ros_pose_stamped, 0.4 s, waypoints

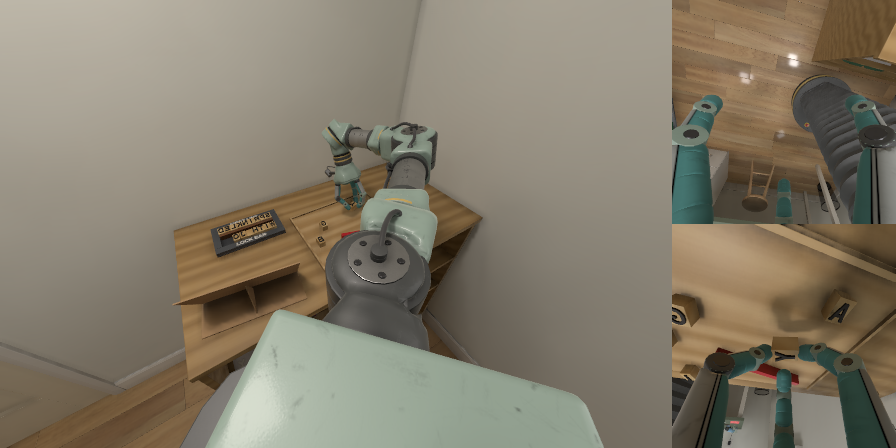R 157 -708 916, -32 16 -93, -80 -58 18, 29, tips 0 -23 147, 21 14 147, -17 10 146. L 423 160 1088, 0 0 -100, 0 -100 0, 142, tips 0 82 147, 71 -41 147, -71 -41 147. Base. Head -74 43. Camera 47 -82 1411, 20 -70 -68, -96 -27 0
right_pose: {position: {x: 0.1571, y: -0.7080, z: 0.9165}, orientation: {x: 0.868, y: -0.461, z: -0.183, w: 0.005}}
right_gripper: {position: 0.0293}
right_thumb: {thumb_x: 0.0000, thumb_y: -0.0229, thumb_z: 0.1471}
right_index: {index_x: 0.0208, index_y: 0.0138, index_z: 0.1467}
right_middle: {middle_x: -0.0174, middle_y: 0.0100, middle_z: 0.1456}
left_pose: {position: {x: 0.4229, y: 0.1605, z: 1.0884}, orientation: {x: -1.000, y: 0.000, z: 0.001, w: 0.001}}
left_gripper: {position: 0.1421}
left_thumb: {thumb_x: 0.0000, thumb_y: 0.0820, thumb_z: 0.1466}
left_index: {index_x: 0.0711, index_y: -0.0411, index_z: 0.1465}
left_middle: {middle_x: -0.0711, middle_y: -0.0410, middle_z: 0.1465}
base: {forward: 0.0000, left: 0.0000, turn_left: 0.000}
head: {pan: -1.292, tilt: 0.751}

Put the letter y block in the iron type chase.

right_pose: {position: {x: 0.1918, y: -0.6857, z: 0.9209}, orientation: {x: 0.829, y: -0.535, z: -0.161, w: 0.006}}
right_gripper: {position: 0.0146}
right_thumb: {thumb_x: 0.0000, thumb_y: -0.0189, thumb_z: 0.1459}
right_index: {index_x: 0.0178, index_y: 0.0095, index_z: 0.1455}
right_middle: {middle_x: -0.0170, middle_y: 0.0100, middle_z: 0.1454}
left_pose: {position: {x: 0.4227, y: 0.1603, z: 1.0886}, orientation: {x: -1.000, y: 0.000, z: 0.000, w: 0.000}}
base: {forward: 0.0001, left: 0.0001, turn_left: 0.000}
